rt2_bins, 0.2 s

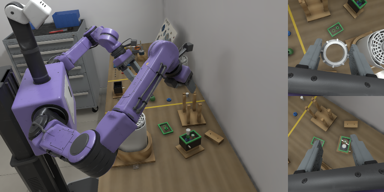R 566 -238 330, 48 32 -82, 56 -83 0, 58. L 442 -2 279, 44 -36 -82, -65 -76 -1, 56. Base. Camera 268 -883 763, 18 82 -55, 96 -27 -9

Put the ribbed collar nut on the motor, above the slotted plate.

0 128 128 128 128 128 128 97 110 87 134 128 128 108 130 128 128 128
